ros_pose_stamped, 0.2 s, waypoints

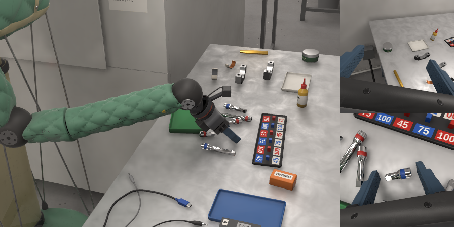R 748 135 19, 45 45 -77, 71 -71 0, 64. L 551 800 321, 87 -27 -41, -33 -94 -10, 110. Camera 1130 -1003 816, -39 76 -52, 90 43 -5
right_pose: {position: {x: 0.7477, y: 0.1346, z: 0.0192}, orientation: {x: -0.868, y: -0.361, z: -0.316, w: 0.129}}
right_gripper: {position: 0.0643}
left_pose: {position: {x: 0.5507, y: 0.7998, z: 0.3213}, orientation: {x: 0.823, y: -0.172, z: 0.539, w: 0.049}}
left_gripper: {position: 0.1100}

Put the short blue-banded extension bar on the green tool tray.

right_pose: {position: {x: 0.7480, y: 0.1346, z: 0.0194}, orientation: {x: -0.868, y: -0.361, z: -0.316, w: 0.130}}
right_gripper: {position: 0.0603}
left_pose: {position: {x: 0.5509, y: 0.7997, z: 0.3213}, orientation: {x: 0.823, y: -0.172, z: 0.540, w: 0.048}}
